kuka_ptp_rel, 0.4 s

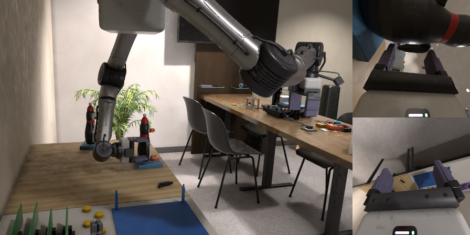R joints 46 20 -56 87 48 -100 51, 537 -103 1136, 0 0 -100, 0 -100 0, 94. L joints -23 24 -71 61 -99 -100 58, 51 251 891, 96 26 -2, 2 0 100, 69. Torso joints 652. Base. Camera 8 -1074 1323, 13 97 -22, 99 -12 4

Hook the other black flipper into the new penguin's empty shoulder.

R: PTP_REL {A1 0.10, A2 -0.06, A3 0.01, A4 -0.19, A5 -0.02, A6 0.06, A7 -0.10}
L: PTP_REL {A1 -2.60, A2 4.70, A3 1.74, A4 24.89, A5 20.65, A6 22.34, A7 -22.86}
L: GRIP(75.4)
